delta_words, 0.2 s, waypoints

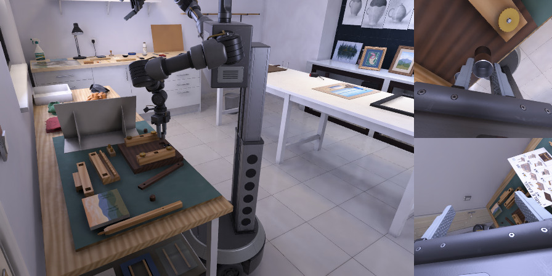R -445 15 1620, -53 50 -69, -7 78 62, 110. L -240 635 1366, 0 100 0, 49 0 87, 34. Base. Camera 736, 1 43 90, 100 -1 0

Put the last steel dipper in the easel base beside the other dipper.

R near 1 L left 1 down 2 tipaway 0 close 10 B500500500
